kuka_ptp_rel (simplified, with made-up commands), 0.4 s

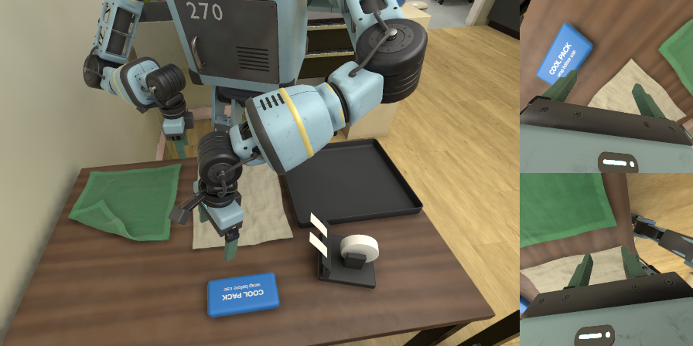R joints 37 28 -65 125 34 -106 -38, 258 -101 96, -1 -1 -100, -93 -38 1, 52. L joints 89 26 -103 82 77 -60 23, 514 116 111, 9 -12 -99, -62 -78 3, 100. Torso joints 489. Base. Camera 802 310 623, -68 -22 -70, -29 96 -2

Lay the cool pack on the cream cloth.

R: PTP_REL {A1 -3.10, A2 -7.12, A3 -7.66, A4 -2.06, A5 -7.69, A6 -0.92, A7 4.65}
R: GRIP(39.7)
L: PTP_REL {A1 -2.97, A2 4.54, A3 2.25, A4 -10.95, A5 8.40, A6 5.80, A7 -37.55}
